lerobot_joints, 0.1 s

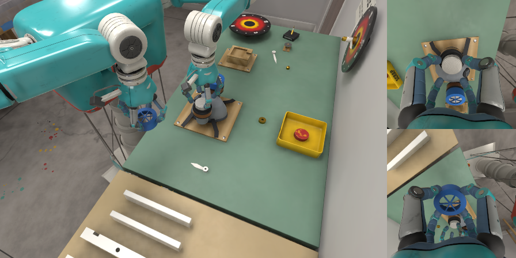R joints 107 58 -78 111 -65 90 135, 392 -156 1088, -1 0 -100, -50 87 1, 50, tips 0 -33 122, 30 0 122, 0 30 122, -34 0 122. L joints 100 33 -73 93 -77 91 -44, 427 34 1033, 0 -1 -100, -57 -82 0, 55, tips 0 35 123, 34 0 123, 0 -34 124, -34 0 123. Torso joints 425. Base. Camera 743 -371 1528, -41 47 -78, 77 64 -3
{"right_j1.pos": 107.2, "right_j2.pos": 58.4, "right_j3.pos": -77.8, "right_j4.pos": 110.6, "right_j5.pos": -65.3, "right_j6.pos": 89.8, "right_j7.pos": 134.6, "right_grip.pos": 40, "right_thumb_x.pos": 0.0, "right_thumb_y.pos": -33.3, "right_thumb_z.pos": 122.5, "right_index_x.pos": 29.7, "right_index_y.pos": 0.0, "right_index_z.pos": 122.0, "right_middle_x.pos": 0.0, "right_middle_y.pos": 30.5, "right_middle_z.pos": 121.7, "right_ring_x.pos": -34.1, "right_ring_y.pos": 0.0, "right_ring_z.pos": 122.1, "left_j1.pos": 100.4, "left_j2.pos": 33.4, "left_j3.pos": -73.5, "left_j4.pos": 92.9, "left_j5.pos": -77.4, "left_j6.pos": 91.0, "left_j7.pos": -44.4, "left_grip.pos": 43, "left_thumb_x.pos": 0.0, "left_thumb_y.pos": 34.6, "left_thumb_z.pos": 123.5, "left_index_x.pos": 33.7, "left_index_y.pos": 0.0, "left_index_z.pos": 123.3, "left_middle_x.pos": 0.0, "left_middle_y.pos": -33.6, "left_middle_z.pos": 123.5, "left_ring_x.pos": -34.0, "left_ring_y.pos": 0.0, "left_ring_z.pos": 123.3, "t1.pos": 424.7, "forward.pos": 0.0, "left.pos": 0.0, "turn_left.pos": 0.0}

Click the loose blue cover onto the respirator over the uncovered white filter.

{"right_j1.pos": 107.4, "right_j2.pos": 57.4, "right_j3.pos": -77.9, "right_j4.pos": 109.9, "right_j5.pos": -65.4, "right_j6.pos": 89.7, "right_j7.pos": 135.0, "right_grip.pos": 28, "right_thumb_x.pos": 0.0, "right_thumb_y.pos": 4.4, "right_thumb_z.pos": 101.1, "right_index_x.pos": -18.3, "right_index_y.pos": 3.0, "right_index_z.pos": 82.0, "right_middle_x.pos": 0.0, "right_middle_y.pos": -18.8, "right_middle_z.pos": 83.1, "right_ring_x.pos": 15.9, "right_ring_y.pos": 3.0, "right_ring_z.pos": 84.1, "left_j1.pos": 101.2, "left_j2.pos": 36.6, "left_j3.pos": -72.1, "left_j4.pos": 91.6, "left_j5.pos": -75.8, "left_j6.pos": 93.4, "left_j7.pos": -48.0, "left_grip.pos": 77, "left_thumb_x.pos": 0.0, "left_thumb_y.pos": 56.3, "left_thumb_z.pos": 123.4, "left_index_x.pos": 56.4, "left_index_y.pos": 0.0, "left_index_z.pos": 123.3, "left_middle_x.pos": 0.0, "left_middle_y.pos": -56.2, "left_middle_z.pos": 123.5, "left_ring_x.pos": -56.4, "left_ring_y.pos": 0.0, "left_ring_z.pos": 123.2, "t1.pos": 424.7, "forward.pos": 0.0, "left.pos": 0.0, "turn_left.pos": 0.0}
